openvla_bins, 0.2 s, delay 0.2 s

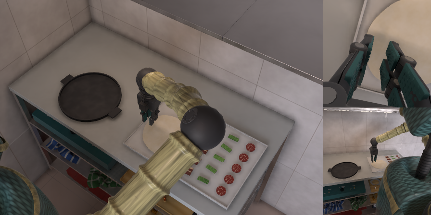R -48 40 1575, 1 63 78, 85 41 -34, 22. Camera 1340, -1 -62 -78

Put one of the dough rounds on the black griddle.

129 136 143 128 128 128 51
